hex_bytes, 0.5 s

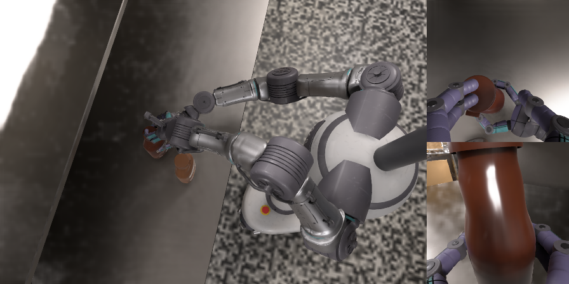R -168 910 228, -79 14 -60, -60 0 80, 42, tips 0 -29 96, 8 25 96, -8 25 97. L -153 809 243, -55 76 34, 53 0 85, 35, tips 0 24 96, 8 -22 96, -8 -22 96. Camera 999, -1 97 24, 100 1 0

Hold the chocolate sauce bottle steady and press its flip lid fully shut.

800800800800800800AB08007F68108008008008008008007E07FB82F8008008008F880080D8008008008008007EC80E
